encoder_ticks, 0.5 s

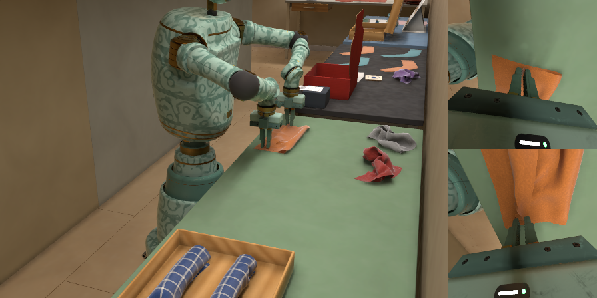R joints 91 35 -111 127 -138 88 -19, 341 -121 820, 0 1 -100, 100 0 0, 11. L joints 88 40 -106 124 96 -90 23, 369 145 820, 0 0 -100, 100 -2 0, 6. Torso joints 288. Base. Camera 803 -1813 1512, -32 87 -38, 94 35 0
3080,2447,790,3498,479,3054,1828,11,3053,2503,840,3456,3142,1021,2309,6,288,0,0,2048

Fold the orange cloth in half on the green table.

3076,2449,787,3514,467,3056,1843,22,3051,2505,835,3473,3134,1019,2326,22,287,0,0,2048
